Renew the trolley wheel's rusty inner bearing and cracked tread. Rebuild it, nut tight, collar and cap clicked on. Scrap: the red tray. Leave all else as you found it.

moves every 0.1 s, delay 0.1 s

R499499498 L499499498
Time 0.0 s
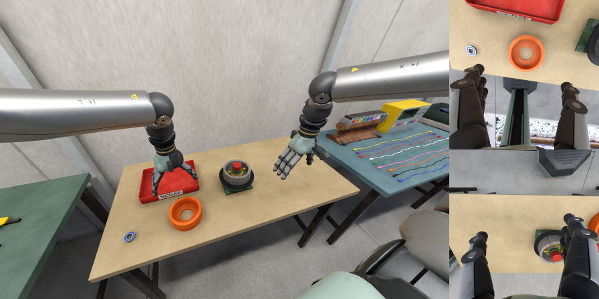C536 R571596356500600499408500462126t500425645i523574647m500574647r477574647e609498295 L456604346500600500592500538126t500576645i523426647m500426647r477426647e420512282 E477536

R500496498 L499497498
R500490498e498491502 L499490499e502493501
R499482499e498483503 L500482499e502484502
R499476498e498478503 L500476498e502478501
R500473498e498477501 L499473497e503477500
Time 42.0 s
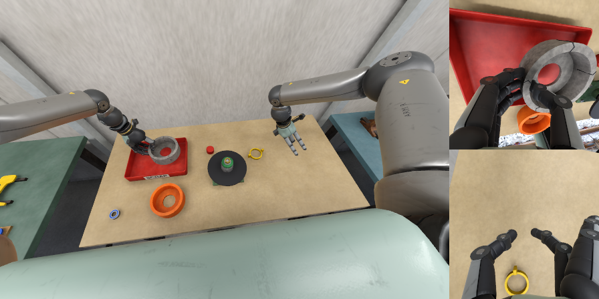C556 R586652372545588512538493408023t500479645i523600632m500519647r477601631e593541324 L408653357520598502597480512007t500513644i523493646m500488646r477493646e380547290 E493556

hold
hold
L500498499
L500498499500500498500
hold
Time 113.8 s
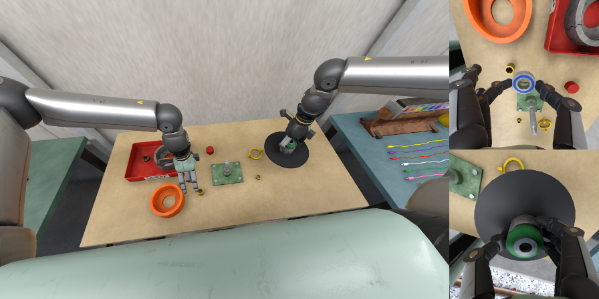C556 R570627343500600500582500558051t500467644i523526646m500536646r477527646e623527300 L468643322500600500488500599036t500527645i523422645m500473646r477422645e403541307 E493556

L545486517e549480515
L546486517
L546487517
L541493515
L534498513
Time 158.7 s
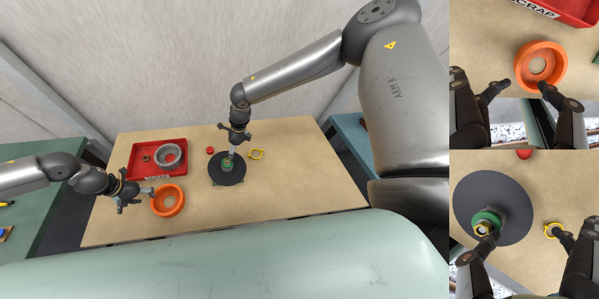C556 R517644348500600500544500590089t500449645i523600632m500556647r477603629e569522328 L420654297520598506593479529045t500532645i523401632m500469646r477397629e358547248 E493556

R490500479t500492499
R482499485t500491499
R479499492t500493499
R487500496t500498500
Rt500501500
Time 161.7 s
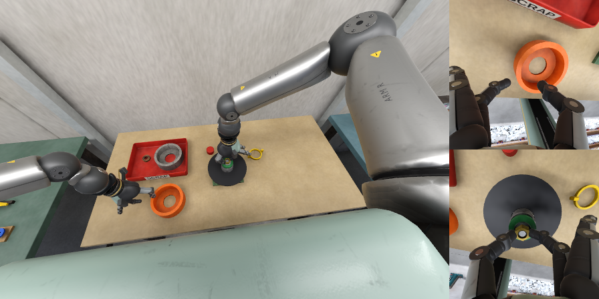C556 R507645336500600500589500545017t500479644i523594636m500514645r477598633e566527329 L420654297520598506593479529045t500532645i523401632m500469646r477397629e358547248 E493556

R500498498500540501500t500531483i500498501m500454465r500494505
R500498498500552501500t500530484i500499500m500454466r500493505
R500498499500558501500i500501499m500454467r500496503e505512501
R500498499500559501500
R500498499501558501500
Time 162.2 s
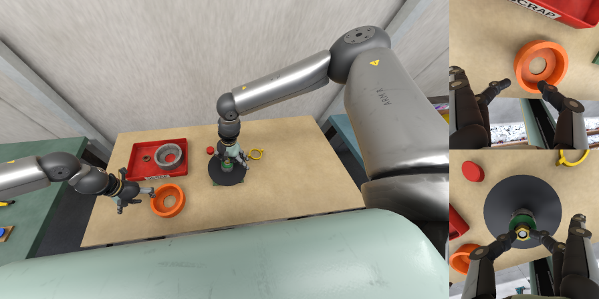C556 R507645335500600500595500469017t500479643i523585642m500514645r477590639e569533330 L420654297521598506593479529045t500532645i523401632m500469646r477397629e358547248 E493556

R500498499501558501500
R500498499501558501500t500529485m500455468r500499501
R501498500500553501500e503510500
R501498500500533501500
hold
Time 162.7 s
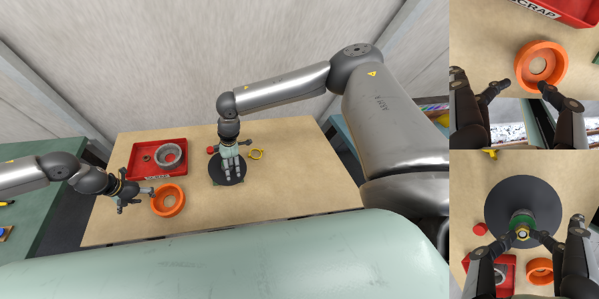C556 R507645335500600499518499402017t500479643i523584643m500514645r477589640e572540330 L420654297521598506593479529045t500532645i523401632m500469646r477397629e358547248 E493556

hold
R502498500501500500500
hold
hold
R502498500501505500500t500531483m500453464
R502498500501511500500t500533482m500451462
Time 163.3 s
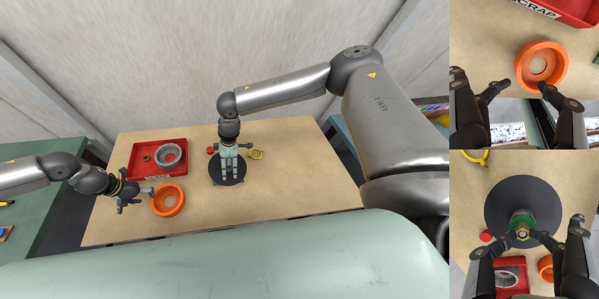C556 R507645335500600500507500400017t500479643i523584643m500514645r477589640e573540331 L420654297521598506593479529045t500532645i523401632m500469646r477397629e358547248 E493556

R502498500500518500500m500451461
R502498500500523500500
R502498500501524500500
R502498499501524500500
R502498499501525500500
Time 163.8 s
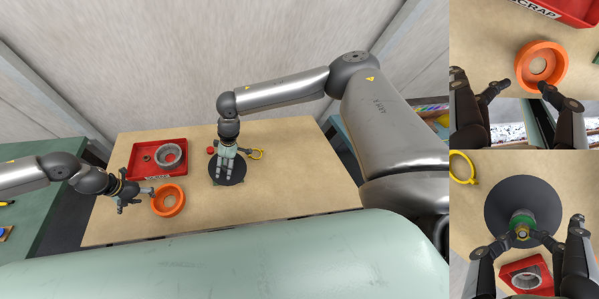C556 R506645335500600500470500404017t500479643i523584643m500514645r477589640e573543330 L420654297521598506593479529045t500532645i523401632m500469646r477397629e358547248 E493556

R502498500501525500500e498497500
R502498499501525500500e495491500
R502498499500525500500
R503498499500525500500
R503498499500524500500
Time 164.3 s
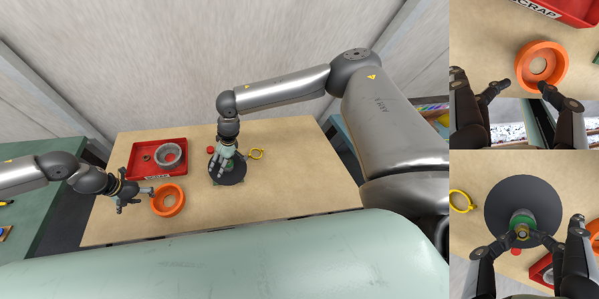C556 R506644335500600500427500431017t500479643i523584643m500514645r477589640e574542330 L420653297521598506593479529045t500532645i523401632m500469646r477397629e358547248 E493556

R503498499501515500500
hold
hold
hold
hold
Rt500518493i500502499m500470485 L501505502501505501500t500497500i500497497m500503500
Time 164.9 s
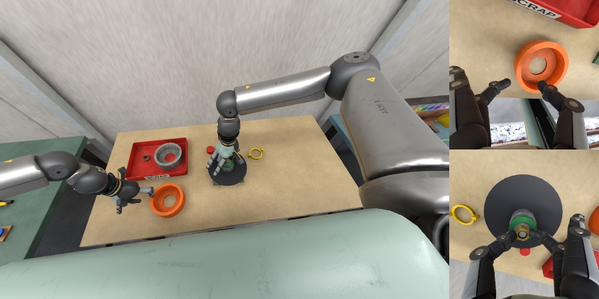C556 R506644335500600500419500441017t500479643i523584643m500514645r477589640e574543330 L420653297521598506593479529045t500532645i523401632m500469646r477397629e358547248 E493556

Rt500499500i500501500m500499500 L500511505501510501500t500495500m500504500
Rm500499500 L500513506500512500500m500504500
Rm500500499 L500512506500511500500t500495500m500504500
Rt500499500i500499500m500499499 L500507504500507500500t500495500m500504500
Ri500501500m500499499r500501499 Lm500504500
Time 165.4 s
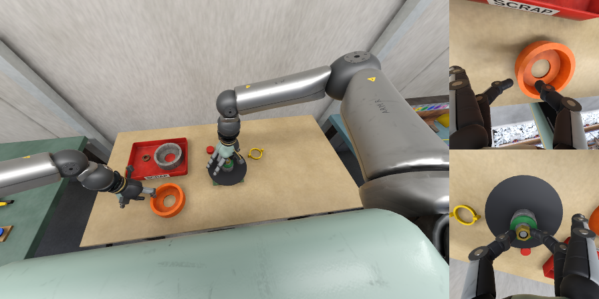C556 R506644335500600500419500442022t500478643i523584643m500518646r477589640e574543330 L419659300521598502597479511034t500526645i523401633m500475646r477397629e360548254 E493556

Rt500494500i500503498m500504499r500503498 Lt500499500m500501500
R501498499t500492501i500511493m500510500r500508494e497497500 Lt500496499i500497497m500506499r500502502
R501493499i500512492m500511500r500509494e497490500 Lt500499500i500496496m500501500r500499500
R502487500499499500500t500496501i500513490m500506501r500508493e499482500 Lt500498500i500496496m500502500r500500501
R508482503498494499500t500499501r500507494e499476498 Lt500493498i500498498m500509497r500502502
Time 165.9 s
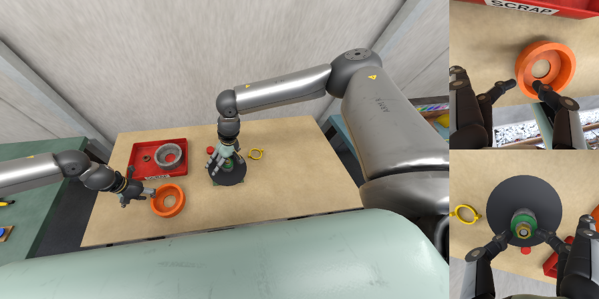C556 R507642335500600500419500441039t500470644i523596635m500527646r477596634e573540330 L419660300521598502597479511027t500523645i523402633m500479646r477397629e360549255 E493556

R516478510497488497500t500501500i500504497r500506495 Lt500499500i500496496m500502500r500500499
R529488519494478494500t500501500i500504496 Lt500501500i500496496m500498501r500499499
R540500527492469491500i500504496e495486499 Lt500503501i500496497
R544509529493466489500e487488500
R544510530495465489500e482493501 Lr500497497
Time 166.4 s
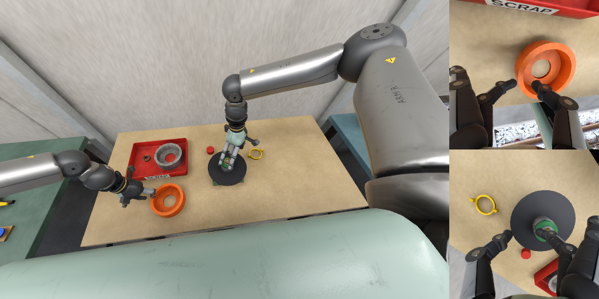C556 R521638345512599493447500415039t500471645i523601630m500527647r477603629e574531329 L419660300521598502597479511025t500522644i523402633m500479646r477400631e360549255 E493556

R543511528496465488500e483496501 Li500496496
R544511528498465487500
R544513528500465487500 Li500496497r500496497
R542514527501466488500 Li500497498
R538517524502469489500e502512502 Li500497497r500498498
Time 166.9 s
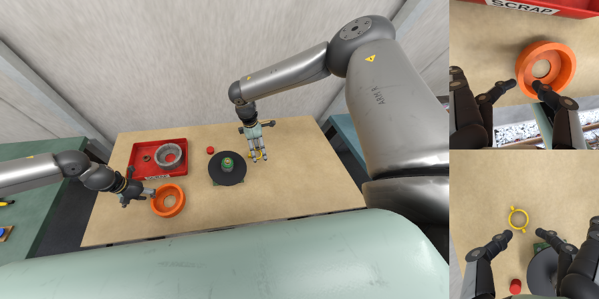C556 R545645361536593504510500401039t500471645i523602629m500527647r477603629e567529330 L419660300521598502597479511026t500523645i523399631m500479646r477398630e360548254 E493556

R531518518503475491500e510518502
R520517511503485495500e510520502 Li500498498
R509513504502493498500e507516501
R503507500501497499500
hold
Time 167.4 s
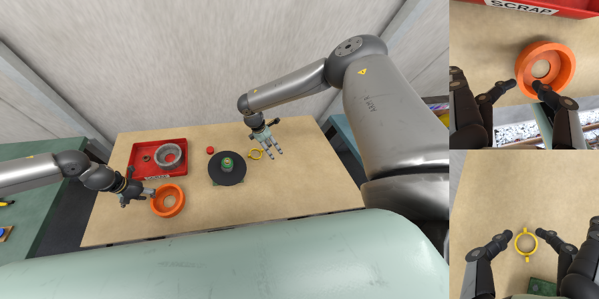C556 R556653369542588519541500409039t500471645i523602629m500527647r477603629e570536330 L419660300521598502597479511026t500523645i523399631m500479646r477397629e359548254 E493556

hold
R501499499
hold
hold
L501505497
L500511496
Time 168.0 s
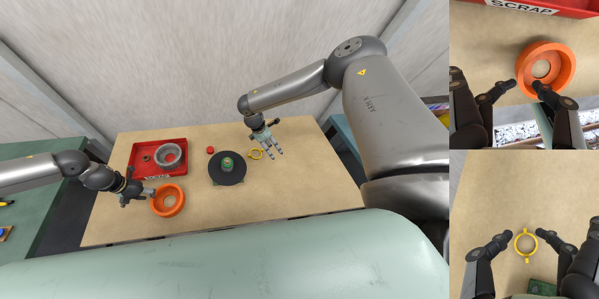C556 R556653369543588520542500409039t500471645i523602629m500527647r477603629e570536330 L419660299521598502597479511026t500523645i523399631m500479646r477397629e360549254 E493556

L500518496e502511504
L501523497e503514506
L501520498
L502513499
L502506499
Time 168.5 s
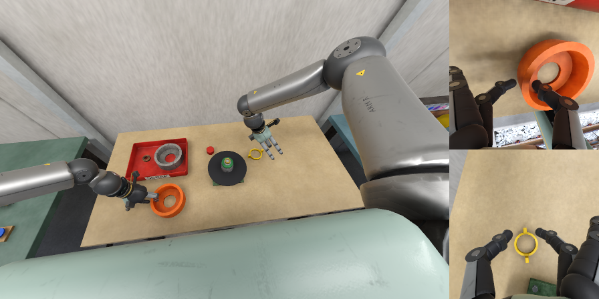C556 R556654369543588520542500409039t500471645i523602629m500527647r477603629e571537330 L419671298521598502597479511026t500523645i523399631m500479646r477397629e361554256 E493556

hold
hold
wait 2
R505500502e505505499 L500499499t500497500i500498498m500503500e499504498
R510500505e510508499 Lt500496500m500504500
R519499510e517508498 L501498499t500496500m500504500
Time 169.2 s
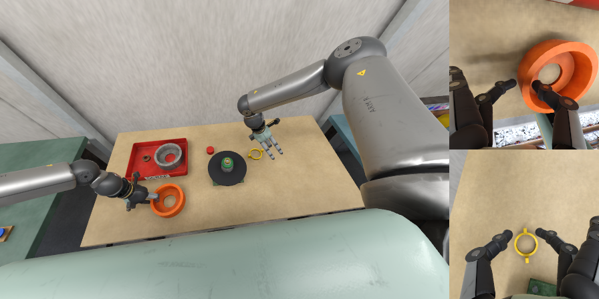C556 R557653369543588520542500409039t500471645i523602629m500527647r477603629e571536330 L419671298521598502597479511025t500522645i523399631m500479646r477397629e361554256 E493556

R527498516e522509497 Lt500496500i500498498m500504500
R535500519e525512496 Lt500496500m500504500
R538500522e525512495 Lt500496500m500504500
R535499521e521510495 Lt500496500m500504500
R530499517e515508496 Lt500496500m500505500
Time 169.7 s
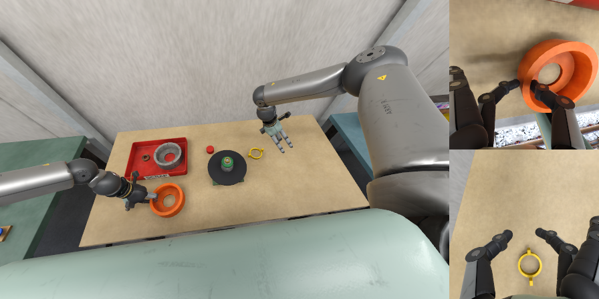C556 R572652378543588519542500409039t500471645i523602629m500527647r477603629e584540328 L419670298521598502597479511013t500517645i523400632m500485646r477397629e360554256 E493556

R521499512 Lt500499500m500501500
R513499506 Lt500486494i500499499m500522489r500503503
R506498503 Lt500473485i500502501m500540473r500506505
Lt500465476i500505504m500549458r500506505
Li500506504m500547460r500506505
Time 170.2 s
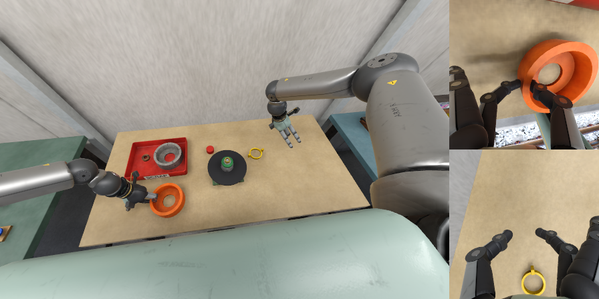C556 R582652384543588520542500409039t500471645i523602629m500527647r477603629e589542326 L419670298521598502597479511007t500514644i523402633m500489646r477400631e360554256 E493556

Lt500465476i500504503m500547460r500506505
Li500502502r500506505
Lr500506504
hold
L501497499i500501501r500503502
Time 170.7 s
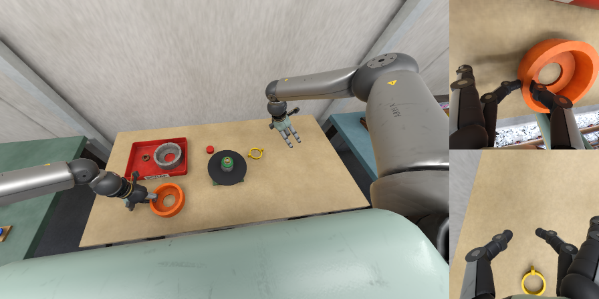C556 R582652384543588520542500409039t500471645i523602629m500527647r477603629e589542326 L419670298520598502597480511006t500513644i523411640m500489645r477409639e361554256 E493556

L501492499i500502501r500505503
L502485500
L510475504
L519467509
L530466515i500495497m500548461r500502501
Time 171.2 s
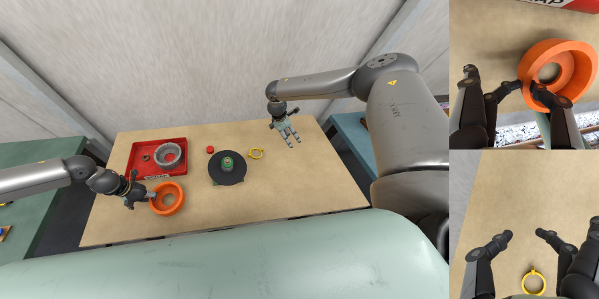C556 R582652384543588520542500409039t500471645i523602629m500527647r477603629e589542326 L421664299520598502597480511006t500513644i523416643m500489645r477415642e360552256 E493556

L539468519
L544470521e519489544
L543471522r500502501e523488545
L543472522e524488543
L544472521e527487540
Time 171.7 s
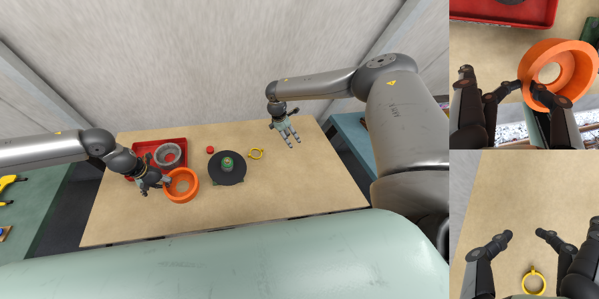C556 R582652384543588520542500409039t500471645i523602629m500527647r477603629e589542326 L441648310520598502597480511006t500513644i523412641m500489645r477417643e368547274 E493556

L544472521
L543472521
L543472522
L543472522
L544473522
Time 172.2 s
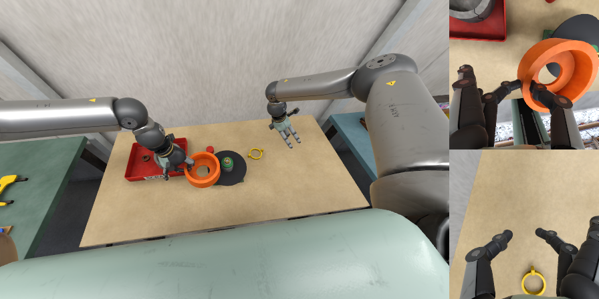C556 R582653384543588520542500409039t500471645i523602629m500527647r477603629e588543326 L464634322520598502597480511006t500513644i523411640m500489645r477418644e385540295 E493556

L542477521
L540488520e539493522
L532503516
L519510509
L506511503
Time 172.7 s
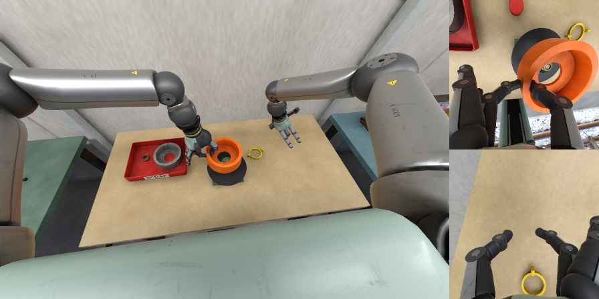C556 R582652384542588520542500409039t500471645i523602629m500527647r477603629e588542326 L488627334520598502597480511006t500513644i523411640m500489645r477418644e407536309 E493556

L499507499
hold
hold
hold
hold
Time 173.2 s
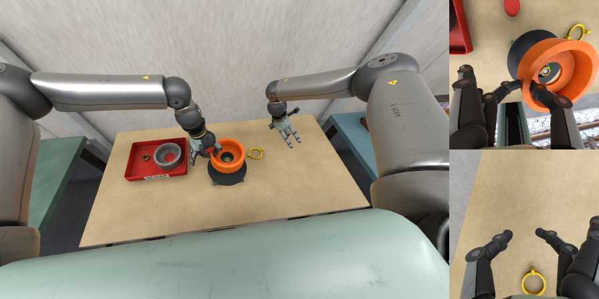C556 R582652384543588520542500409039t500471645i523602629m500527647r477603629e589542326 L488630335520598502597479511006t500513644i523411640m500489645r477418644e408537309 E493556

hold
hold
R497499498 L498498498
L498498498
hold
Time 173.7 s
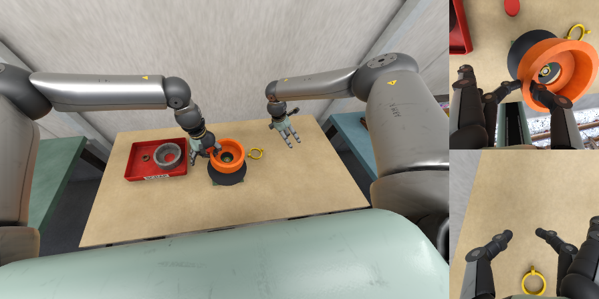C556 R581652384543588520542500409039t500471645i523602629m500527647r477603629e588542326 L488630334520598502597479511006t500513644i523411640m500489645r477418644e407537309 E493556

R500498499
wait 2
L499502498
L499506497
L499510497
L500512498
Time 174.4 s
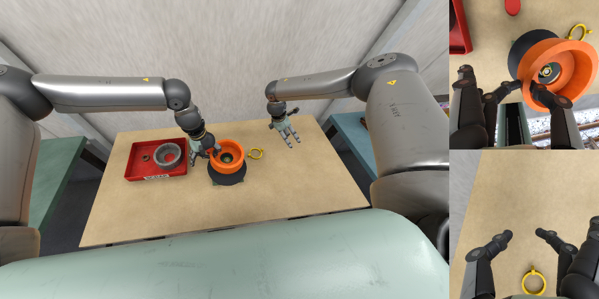C556 R581652384543588520542500409039t500471645i523602629m500527647r477603629e588542326 L488632334520598502597480511006t500513644i523411640m500489645r477418644e407538309 E493556

L500512499
L500512499
L499513498
L499513499
L500516499
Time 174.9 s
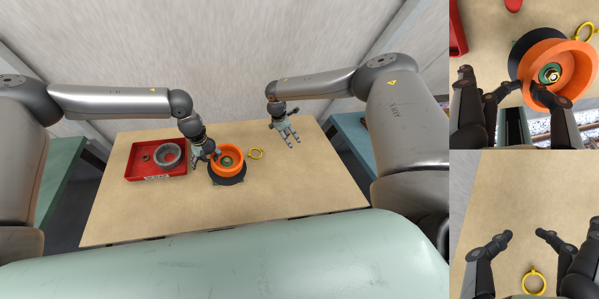C556 R581652384543588520542500409039t500471645i523602629m500527647r477603629e588542326 L488640334520598502597480511006t500513644i523411640m500489645r477418644e408543309 E493556

L500518498
L499514499
L499510499
L499507499
L499505498
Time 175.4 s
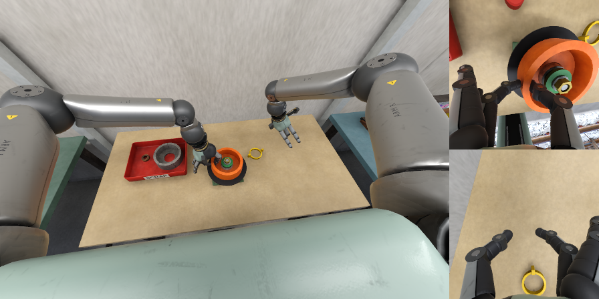C556 R581652384543588520542500409039t500471645i523602629m500527647r477603629e588542326 L488649334520598502597480511006t500513644i523411640m500489645r477418644e409549310 E493556

hold
hold
hold
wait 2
R495501496t500503500m500496500 L500499499500500500500t500481490m500528485
R490504492t500504500m500495500 Lt500499500m500501500
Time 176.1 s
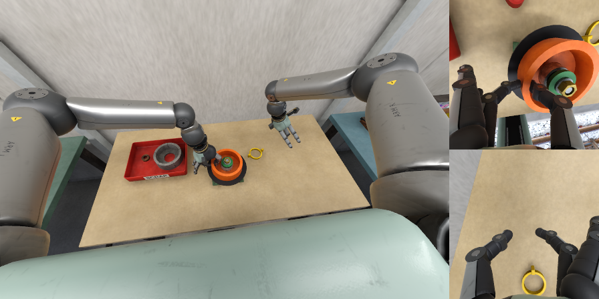C556 R581652384543588520542500409039t500471645i523602629m500527647r477603629e588542326 L488650334520598502597479511006t500513644i523411640m500489645r477418644e409550310 E493556

R482508487t500504500m500495500 Lt500501500m500500501
R474512483t500504500m500495500 Lm500500499
R467515479t500504500 Lt500500499m500500499
R462518476t500500501m500499500 Lt500500499
R464517477t500509498i500498502m500485495r500499501 Lt500504499i500499499m500496500r500499499
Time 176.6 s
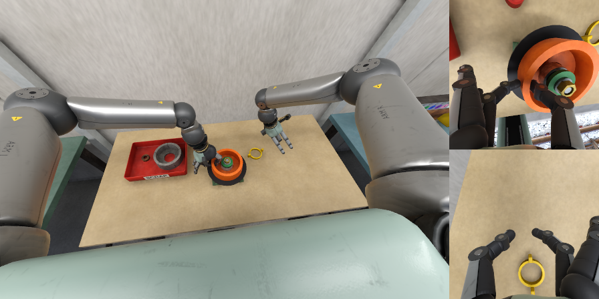C556 R568659376542588520542500409026t500476645i523602629m500520647r477603629e580548329 L488650334520598502597480511011t500516644i523411640m500487646r477418644e409550310 E493556

R471514480t500501500i500501500m500499500r500500499 L499498499t500508500i500493495m500492501r500489493
R479509486t500504499i500500501m500496499 L500493499t500509501i500491493m500491501r500487492
R488505491t500499501i500500499m500506502 L500487499t500505501i500492494m500495501r500487491
R495502495r500502498 L500477498r500489492
Ri500501499r500502498 L499469501i500496497r500492494
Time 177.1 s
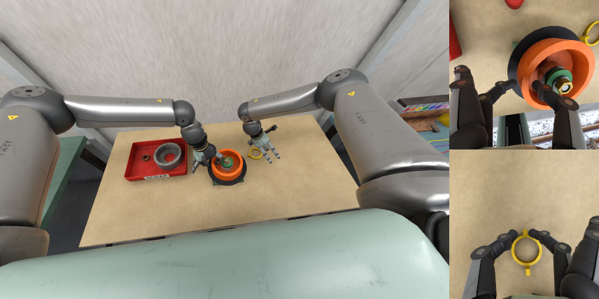C556 R556665369543588520542500409018t500480644i523602630m500515646r477599632e574552330 L488647334521598502597479511027t500523645i523407637m500479646r477406636e409548310 E493556

L497472516500500503500i500496497r500495496
L494483531499500505500i500496497r500498498
Rr500502498 L494498542499500507500i500496496e529490511
L493511546499499508500i500496496e536497513
L492517547499499508500r500497497
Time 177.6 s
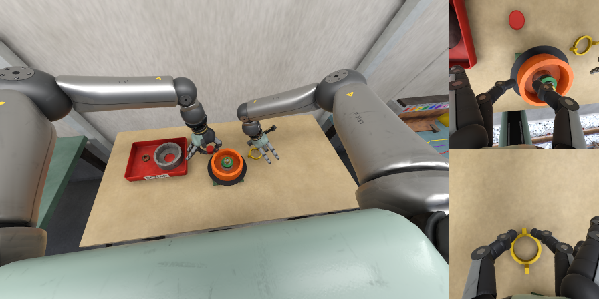C556 R556665369543588520542500409023t500479645i523603629m500519646r477597634e573552330 L486638347514599502598486512028t500524645i523402634m500478647r477399631e415540312 E493556

Rr500503498 L492519546500500507500i500498498
L493521539500500506500i500497498
Rr500504497 L494521531500500505500
Rr500505496 L496517518501500503500
L498513507501500502500i500496497
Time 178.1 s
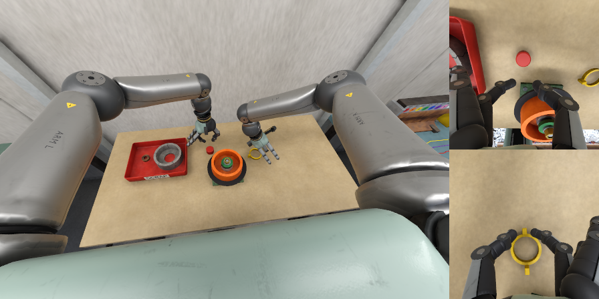C556 R556666368543588520542500409023t500479645i523603629m500519646r477599632e573553329 L482649369502600499599498512028t500524645i523403634m500478647r477400631e438546316 E493556

L498507501i500496496
Li500496496
hold
hold
Li500499499
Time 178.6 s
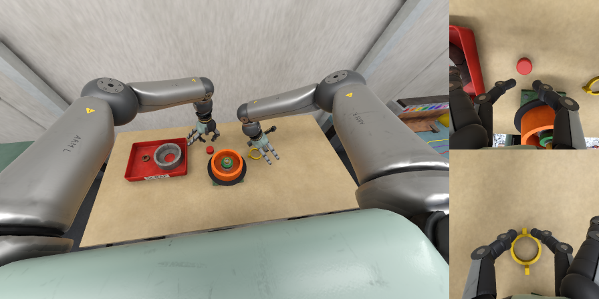C556 R556666368543588520542500409023t500479645i523603629m500519646r477603629e573553330 L481653372500600500599500512028t500524645i523399630m500478647r477399631e442549317 E493556

hold
hold
R500503498
R500507498
R500513499
R499517499500499500500
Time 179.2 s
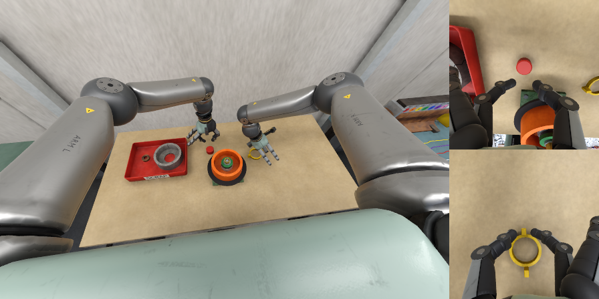C556 R556670368543588519542500409023t500479645i523603629m500519646r477603629e572555329 L481653372500600500599500512028t500524645i523398629m500478647r477399631e442549317 E493556

R500515499
R500509499
R499504498
hold
R500499499
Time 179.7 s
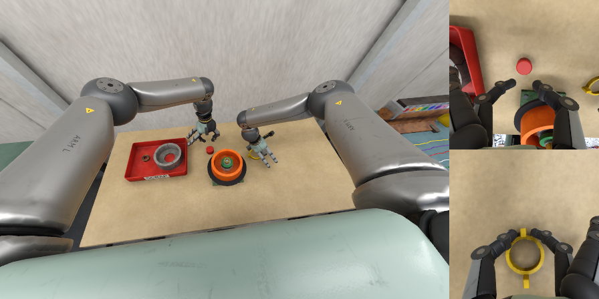C556 R556675368542588520542500409023t500479645i523603629m500519646r477603629e571559329 L481653372500600500599500512028t500524645i523398629m500478647r477399631e442549317 E493556

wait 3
Rt500504500m500497500 L494499500
R499498499501501500500t500505500m500495500 L486499503
Rt500505500 L475499507
R499499499500500500500t500505500m500495500 L468499508
Rt500505500m500495500 L472499506
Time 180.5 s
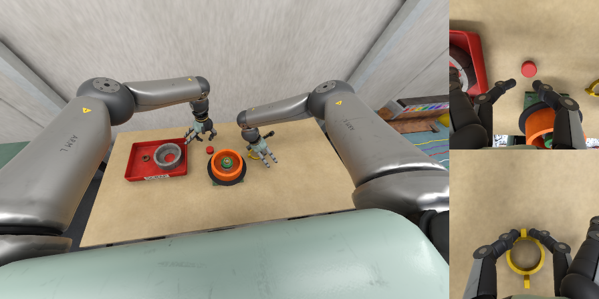C556 R556675368542588520542501409015t500482645i523603629m500515647r477603629e571559329 L475653374500600500599500512028t500524645i523398629m500478647r477399631e439549317 E493556

Rt500505500m500495500 L481499504
Rt500505500m500495500 L491499501
Rt500507497i500499501m500489495r500499501
Rt500521489i500495504m500469481r500496503
Rt500532479i500494505m500454463r500494505
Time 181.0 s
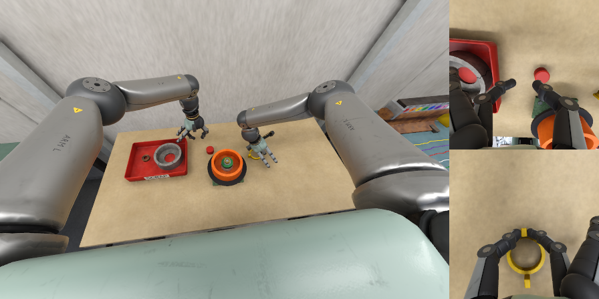C556 R556675368542588520542500409006t500487645i523603629m500511647r477603629e571559329 L467653377500600500599500512028t500524645i523398629m500478647r477399631e435548316 E493556

Rt500535475i500494505m500452457r500494505
Ri500494505m500451458r500494505
Rt500534477i500494505r500494505
Rt500533477i500493505m500451457r500493505
Ri500493504r500494504
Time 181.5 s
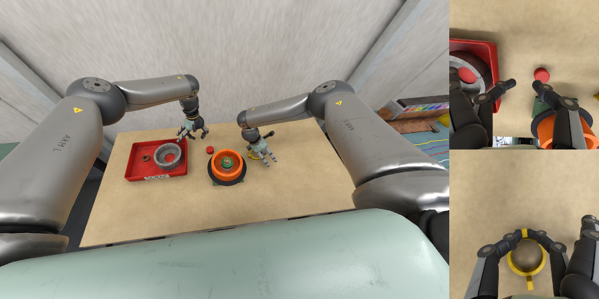C556 R556675368542588520542500409003t500490643i523594636m500510646r477594636e571559329 L467653377500600500599500512028t500524645i523398629m500478647r477399631e435548316 E493556

Ri500493504
Ri500493504r500496502
R500498499i500493504r500496502
R500493499i500494503r500496502
R500486499r500495502
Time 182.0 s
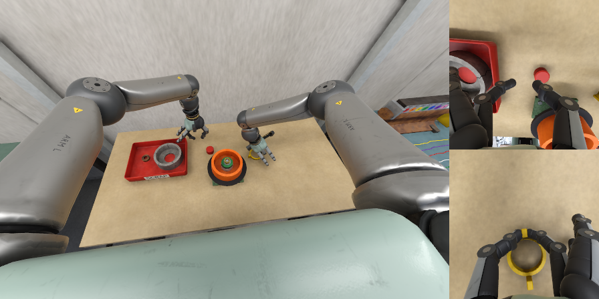C556 R556675368542588520542500409003t500490643i523583643m500510646r477586641e571559329 L467653377500600500599500512028t500524645i523398629m500478647r477399631e435549316 E493556

R500475498
R500464498i500497501r500495502e505476502
R497455497
R493449493500501500500e501465501 Le504503501
R485451487500503500500e488463501
